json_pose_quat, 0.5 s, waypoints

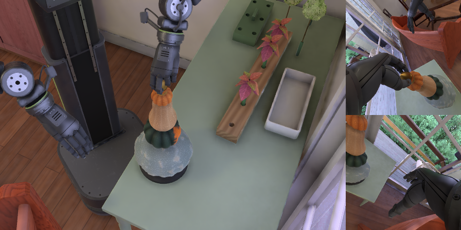R 414 -201 375, 0 1 -100, 92 39 0, 81, tips 13 -10 103, 18 89 104, 3 89 105, -11 91 102, -24 88 86. L 417 54 418, -1 1 -100, -65 76 1, 19, tips 14 -24 104, 21 -54 105, 5 -57 105, -8 -34 50, -18 -34 45. Base. Camera 961 -279 1179, -48 33 -82, 56 83 0
{"right": {"position": [0.414, -0.201, 0.375], "rotation": [0.004, -0.553, -0.833, -0.002], "gripper": 0.081, "thumb": [0.013, -0.010, 0.103], "index": [0.018, 0.089, 0.104], "middle": [0.003, 0.089, 0.105], "ring": [-0.011, 0.091, 0.102], "little": [-0.024, 0.088, 0.086]}, "left": {"position": [0.417, 0.054, 0.418], "rotation": [0.001, 0.349, -0.937, -0.007], "gripper": 0.019, "thumb": [0.014, -0.024, 0.104], "index": [0.021, -0.054, 0.105], "middle": [0.005, -0.057, 0.105], "ring": [-0.008, -0.034, 0.050], "little": [-0.018, -0.034, 0.045]}, "base": [0.000, 0.000, 0.000]}

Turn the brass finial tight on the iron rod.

{"right": {"position": [0.414, -0.201, 0.374], "thumb": [0.013, -0.011, 0.103], "index": [0.018, 0.090, 0.104], "middle": [0.003, 0.090, 0.105], "little": [-0.023, 0.088, 0.085]}, "left": {"position": [0.421, 0.053, 0.419], "rotation": [-0.001, 0.057, -0.998, 0.001], "gripper": 0.004, "thumb": [0.014, -0.041, 0.098], "index": [0.019, -0.045, 0.102], "middle": [0.005, -0.048, 0.102], "ring": [-0.008, -0.035, 0.048], "little": [-0.018, -0.035, 0.043]}, "base": [0.000, 0.000, 0.001]}
